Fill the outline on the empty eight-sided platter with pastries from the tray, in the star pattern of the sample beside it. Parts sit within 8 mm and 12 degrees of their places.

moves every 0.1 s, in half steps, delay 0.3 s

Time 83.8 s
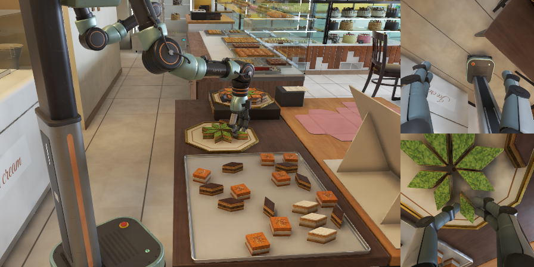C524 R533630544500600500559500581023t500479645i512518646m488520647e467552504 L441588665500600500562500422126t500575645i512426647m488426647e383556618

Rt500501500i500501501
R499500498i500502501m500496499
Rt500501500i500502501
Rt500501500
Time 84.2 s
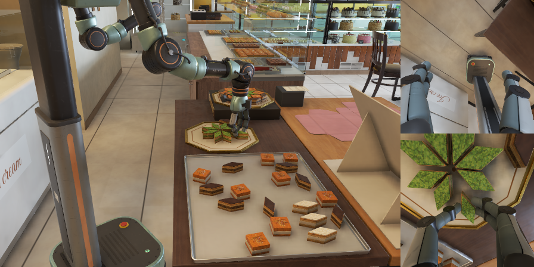C524 R533630544501600500559499581019t500481645i512515645m488521647e467552504 L441588665500600500562500422126t500575645i512426647m488426647e383556618

Rm500497499
Rt500501500m500498500
Rt500501500i500499500m500500501
R497490499t500499500i500501500m500502500
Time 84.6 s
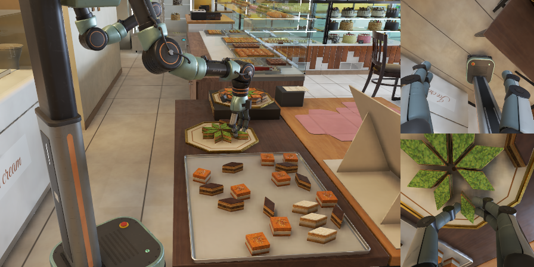C524 R533630544501600500559499581022t500480646i512517646m488520647e467552504 L441588665500600500562500422126t500575645i512426647m488426647e383556618

R497474499t500497500i500503500m500503500
R498470496500524500500t500496500i500505500m500504499
R500480496500564500500i500505500m500502499
R499492494501584502500
R502498495501576502500
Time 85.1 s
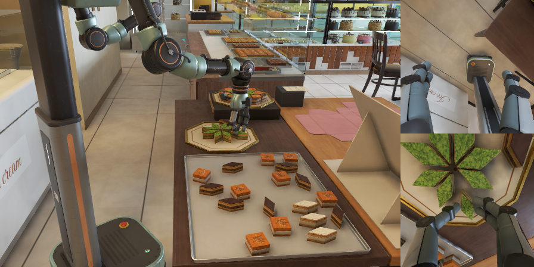C524 R533627544501600500560499580025t500478646i512518646m488523648e467551503 L441588665500600500562500422126t500575645i512426647m488426647e383556618

R503500496500566500500i500502500m500499500
R504500498500560500500
R504500500499560503500
R508498498500560509500
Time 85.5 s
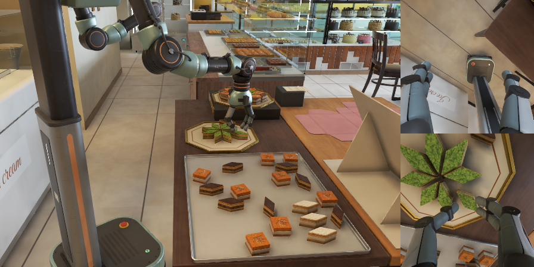C524 R534625543500600500593500537030t500476646i512522646m488524647e468551501 L441588665500600500562500422126t500575645i512426647m488426647e383556618

R511498499502562513500
R510500497501560515500
R510504497504546521500
R509510496508522530500
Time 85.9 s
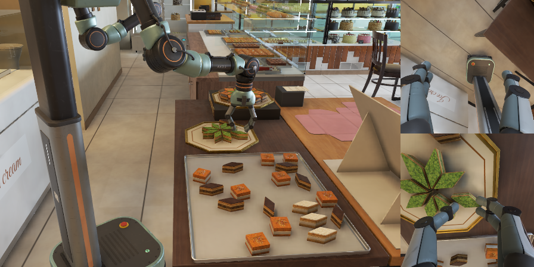C524 R535625542496600501600504493031t500476646i512524646m488523647e470550502 L441588665500600500562500422126t500575645i512426647m488426647e383556618

R506514495510506533500
R505516497511500530500
R495512503508498521500
R479504506504500512500
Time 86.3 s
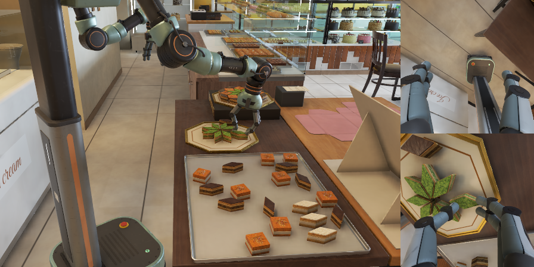C524 R537627542479597507592523467031t500476646i512524646m488523647e478547506 L441588665500600500562500422126t500575645i512426647m488426647e383556618

R467500510
R464500509
R470500508
R479500506
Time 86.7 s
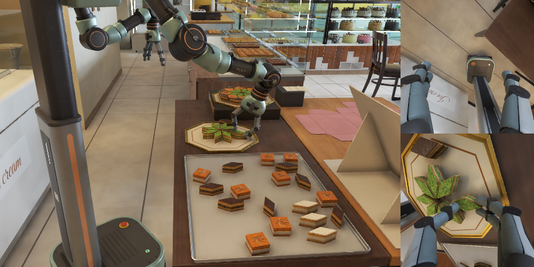C524 R535628543466593512588536469031t500476646i512524646m488523647e486543512 L442588665500600500562500422126t500575645i512426647m488426647e383556618

R486500503
hold
hold
hold
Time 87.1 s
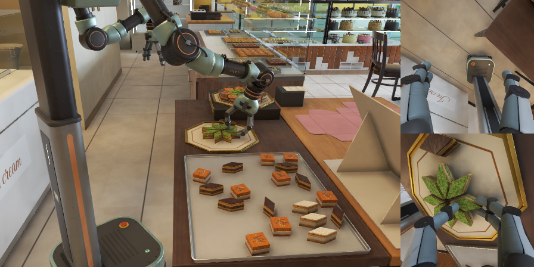C524 R530628545466593512588536469031t500476646i512524646m488523647e481546509 L441588665500600500562500422126t500575645i512426647m488426647e383556618

R504488498t500492499i500507500m500508500
R506476499t500484499i500516500m500516500
R504470496t500484500m500516500
R503470487500498496500i500511500
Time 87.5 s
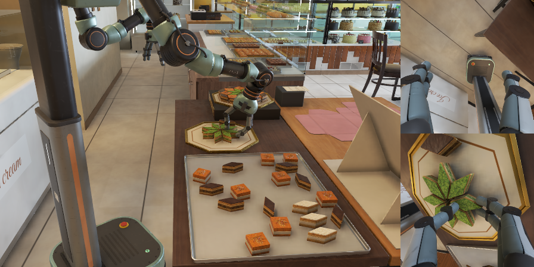C524 R529628545466593512588536469031t500475646i512524646m488524647e480546509 L441588665500600500562500422126t500575645i512426647m488426647e383556618

R513474464495494480500
R523478435488490463500
R532482412487488455500
R538486401488486454500
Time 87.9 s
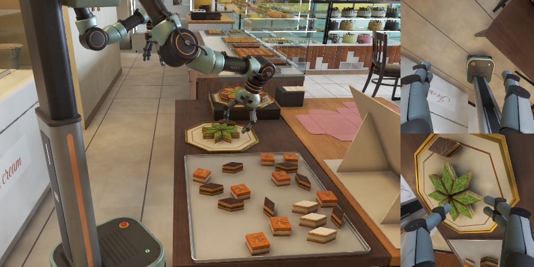C524 R531622543469594511589533469063t500459646i512539646m488539647e480546505 L442588665500600500562500422126t500575645i512426647m488426647e383556618

R543490398495486471500
R546492399497486490500
R547498398499486498500
R547502401500486500500
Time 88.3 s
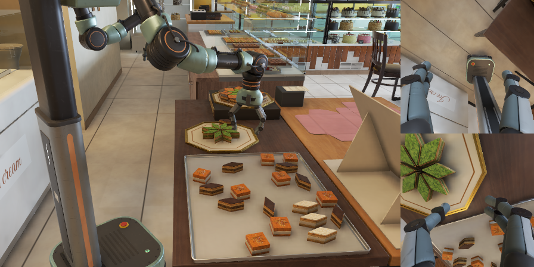C524 R539619524499600500597502477064t500459646i512540646m488540647e473543487 L441588665500600500562500422126t500575645i512426647m488426647e383556618

R541504408500486500500
R532506426500488500500
R517506458500492500500
R504502487
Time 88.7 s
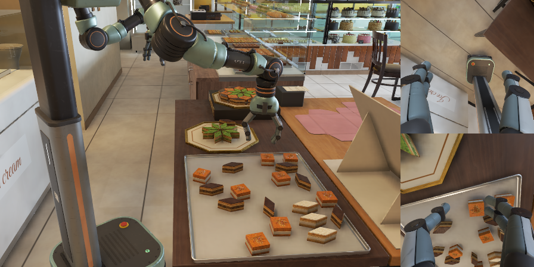C524 R549618502500600500599500487064t500459646i512540646m488540647e478534476 L442588665500600500562500422126t500575645i512426647m488426647e383556618

hold
hold
hold
R497500499
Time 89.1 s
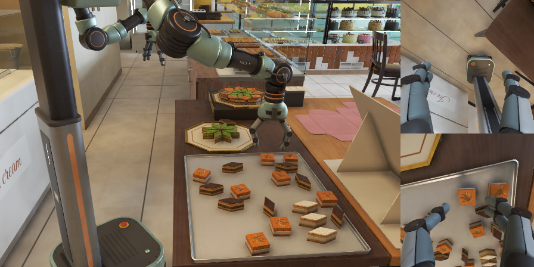C524 R552619494500600500600500492064t500459646i512540646m488540647e481532476 L441588665500600500562500422126t500575645i512426647m488426647e383556618

R497516499t500508500i500492500m500492500
R498542501t500512500i500488500m500488500
R496554502t500512500i500488500m500488500
R498546501t500512500i500488500m500488500
R498530501499498498500t500504499i500498500m500497499
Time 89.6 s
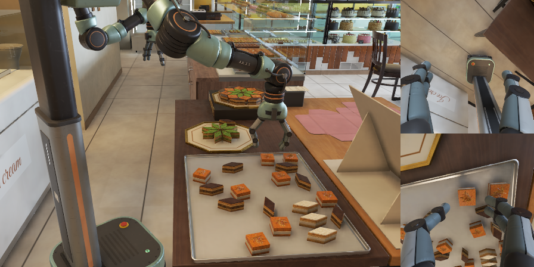C524 R552620494500600500600500491062t500460646i512539646m488539647e481532476 L441588665500600500562500422126t500575645i512426647m488426647e383556618

R498516501t500507498i500495499m500495499
R497508499t500510497i500494498m500493498
Rt500510497i500492498
Rm500492498
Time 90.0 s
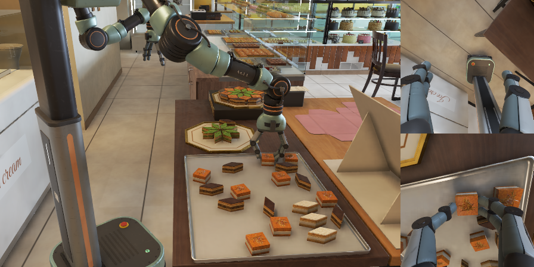C524 R552630495500600500600500492038t500472646i512527647m488527647e482536483 L442588665500600500562500422126t500575645i512426647m488426647e383556618

Rt500509498
Rm500493499
Ri500494499
R499496498
R499486498
R498468501t500508498i500493499m500493499
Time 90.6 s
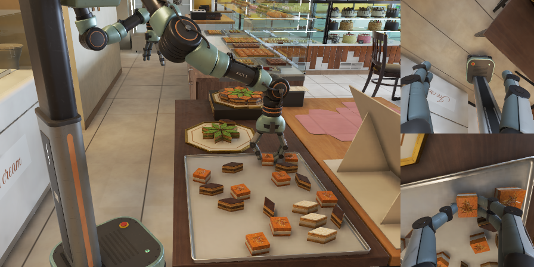C524 R552631495500600500600500492032t500476645i512525646m488525646e482537484 L441588665500600500562500422126t500575645i512426647m488426647e383556618

R497448504
R485448523500480500500
R469464554500442500500t500509498i500493498m500493498
R452482582501414502500
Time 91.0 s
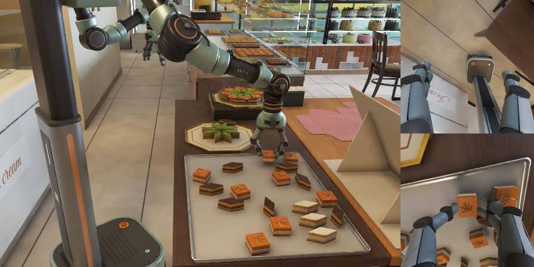C524 R552626495500600500600500492030t500476645i512524646m488524646e481535481 L442588665500600500562500422126t500575645i512426647m488426647e383556618

R442488603501404502500
R441492610500404500500
R438494614500402500500t500507498i500494499
R439496611501404502500m500494499
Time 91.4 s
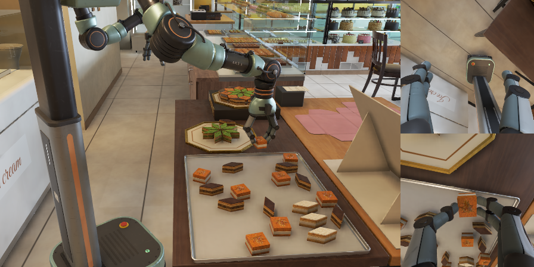C524 R547620505500600500596500529029t500477645i512523646m488523646e477535476 L441588665500600500562500422126t500575645i512426647m488426647e383556618

R437498612501404502500t500506498i500495499m500495499
R439498611500406500500
R438500614500404500500
R439502611501404502500t500505499i500496499
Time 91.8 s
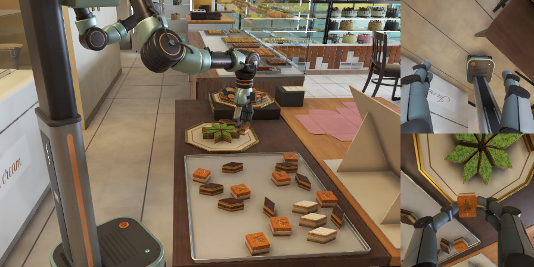C524 R533618532500600500546500589029t500477645i512523646m488523646e469545486 L441588665500600500562500422126t500575645i512426647m488426647e383556618

R439504611501404502500
R443506600500406500500
R447510591502404499500
R462508564500424500500m500496499
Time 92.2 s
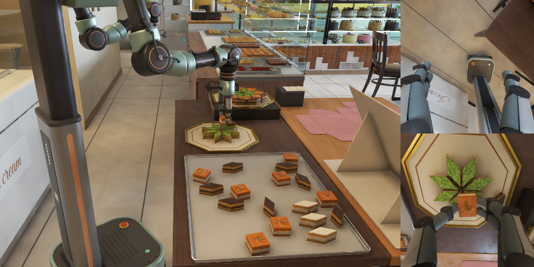C524 R520619556499600500478500597030t500476645i512523646m488523646e459554505 L441588665500600500562500422126t500575645i512426647m488426647e383556618

R483504529500462500500
hold
hold
R499500498502500499500
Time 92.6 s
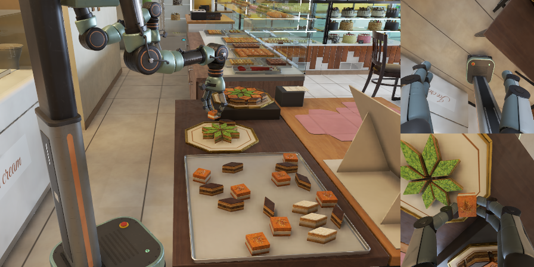C524 R511620573500600500427500568030t500476646i512523646m488523646e450557523 L441588665500600500562500422126t500575645i512426647m488426647e383556618

hold
R497500499500500500500
R498512501
R501536502500498500500
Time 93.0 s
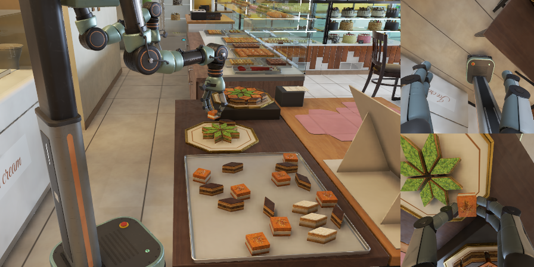C524 R512620573500600500426500567030t500476646i512523646m488523646e449557524 L441588665500600500562500422126t500575645i512426647m488426647e383556618

R500546500
R501540497m500497499
R503526496
R503516496
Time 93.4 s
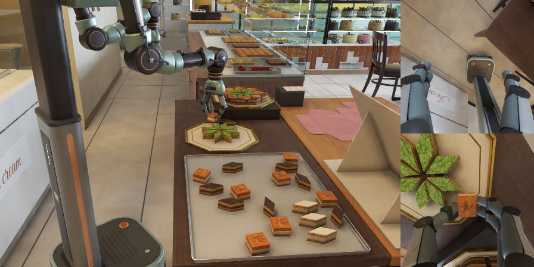C524 R512625573500600500425500566030t500476646i512523646m488523646e450557524 L441588665500600500562500422126t500575645i512426647m488426647e383556618

R501510497
hold
Rm500495499
Ri500495499
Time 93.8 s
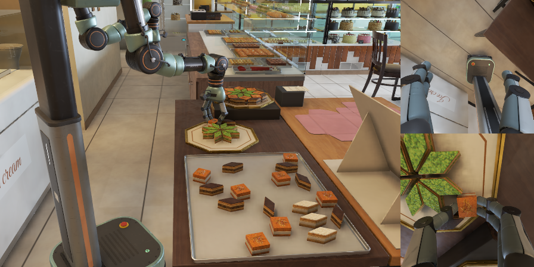C524 R512630573500600500425500566030t500476646i512524646m488524646e451557525 L441588665500600500562500422126t500575645i512426647m488426647e383556618

hold
Rt500503499i500497499m500497499
Rt500499500i500499500m500500501
R500498500t500498500i500502500m500502500
R500488500t500497500i500503500m500503500
R499472498t500497500i500504500m500504500
R497456495t500493500i500507500m500507500
R499456471500508500500i500505500m500505500
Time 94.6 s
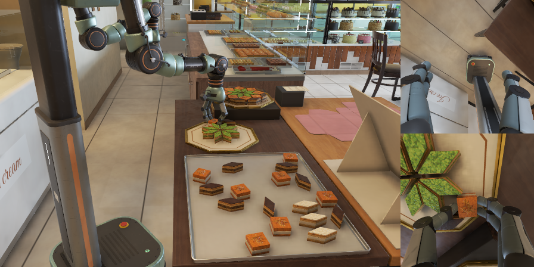C524 R512630573500600500425500566033t500475646i512525646m488525647e451557525 L441588665500600500562500422126t500575645i512426647m488426647e383556618

R505468435500524500500
R510484399500536500500
R512490380500540500500i500501500
R514490368498540501500
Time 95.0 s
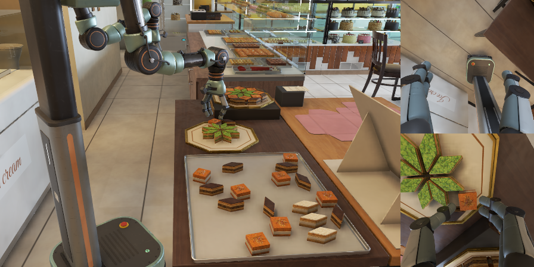C524 R513623571500600500427500568045t500469646i512530647m488531647e450557522 L441588665500600500562500422126t500575645i512426647m488426647e383556618

R513492370500540500500
R513494369500540500500
R513496369500540500500
R513496370500540500500
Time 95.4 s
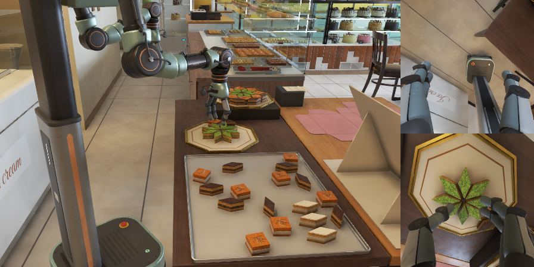C524 R515620547500600500448500586047t500467646i512532647m488532647e453554497 L441588665500600500562500422126t500575645i512426647m488426647e383556618

R513498369500540500500
R512500371501540502500
R513502369500540500500
R514504381500540500500
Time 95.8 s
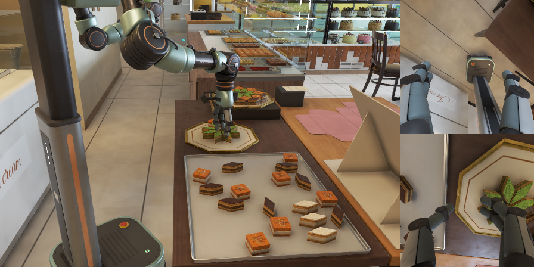C524 R517618518500600500476500597048t500467646i512532647m488532647e461536468 L441588665500600500562500422126t500575645i512426647m488426647e383556618

R512506394500540500500
R507506425500530500500
R502502468500514500500
R499500494
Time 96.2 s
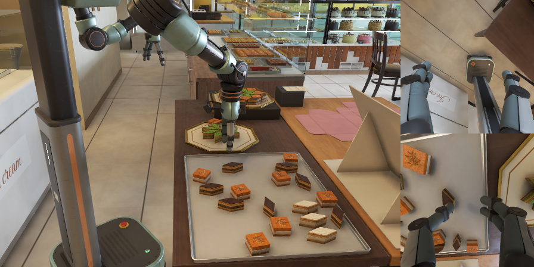C524 R520619491500600500506500600048t500467646i512532647m488532647e470512453 L441588665500600500562500422126t500575645i512426647m488426647e383556618

hold
hold
hold
hold
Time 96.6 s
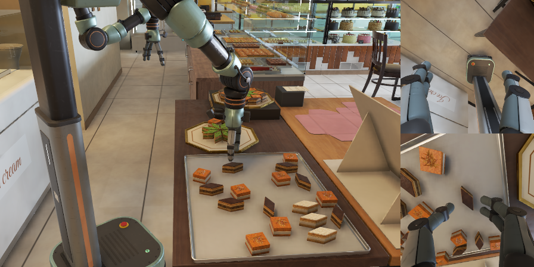C524 R521620482500600500520500598048t500467646i512532647m488532647e473505451 L441588665500600500562500422126t500575645i512426647m488426647e383556618

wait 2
R497528499499498498500t500509500i500492500m500491500
R497554499t500512500i500488500m500488500
R496552502500498500500t500512500i500488500m500488500
R498536501t500503499i500498499m500498499
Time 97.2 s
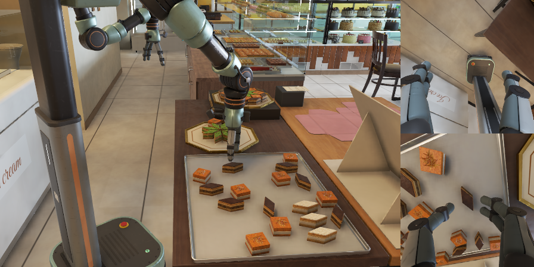C524 R521620481500600500519500598047t500467646i512532647m488532647e473506451 L441588665500600500562500422126t500575645i512426647m488426647e383556618

R498522501t500506498i500495499m500495499
R498512501t500506498i500496499m500495499
R498506501t500507498i500495499m500494499
Rt500506498i500496499m500494498
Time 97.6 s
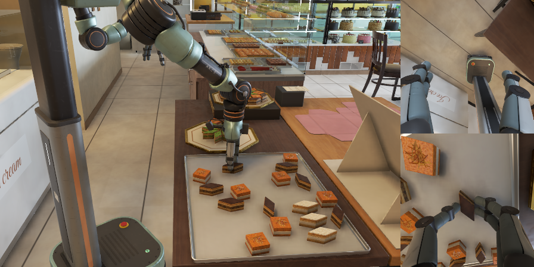C524 R521630481500600500518500598027t500478645i512522646m488521646e466520456 L441588665500600500562500422126t500575645i512426647m488426647e383556618

Rt500507498i500497499m500493498
R499500498t500507498i500497499m500492498
R499490498
R500478500i500498500m500491498
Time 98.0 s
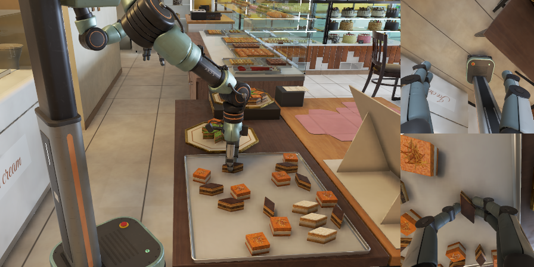C524 R521631482500600500518500598021t500481644i512517645m488520646e465522457 L441588665500600500562500422126t500575645i512426647m488426647e383556618

R499460503m500490497
R496446511
R487456542500496500500
R479478575500490500500t500505499m500491498
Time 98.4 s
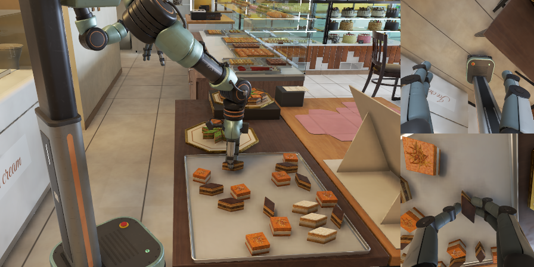C524 R521628482500600500518500598019t500482644i512515645m488521647e466519455 L441588665500600500562500422126t500575645i512426647m488426647e383556618

R474488600500488500500t500504499i500501500m500492498
R472490614500488500500m500493498
R472494619502488499500t500504499m500494498
R473496616500488500500t500503499i500501500
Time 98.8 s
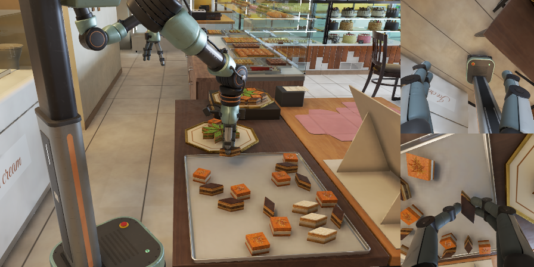C524 R518620492500600499514501599019t500481644i512514645m488520647e469512453 L441588665500600500562500422126t500575645i512426647m488426647e383556618

R471496617500488500500t500503500i500501501
R470496620500490500500
R471498617500490500500
R471500617500488500500
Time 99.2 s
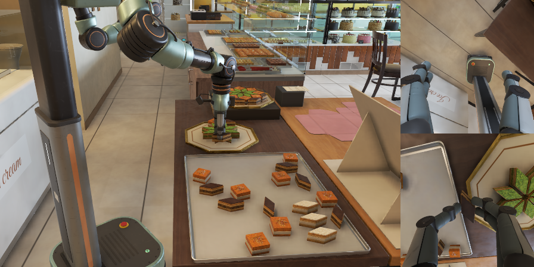C524 R513619517500600500505500600020t500481645i512515645m488521647e460532463 L441588665500600500562500422126t500575645i512426647m488426647e383556618

R470502620500488500500t500502499i500501500m500495499
R470504615500490500500i500502500m500496499
R471504617500488500500t500501499
R471506613500488500500m500497499
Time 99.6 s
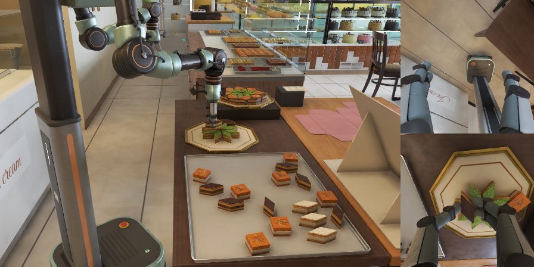C524 R508619543500600500497500600021t500480646i512516646m488520647e449551487 L441588665500600500562500422126t500575645i512426647m488426647e383556618

R475506602500488500500t500502499m500496499
R479508582502490499500t500505499i500498500m500494499
R487506549502494499500t500506498i500497499m500493498
Rt500506498
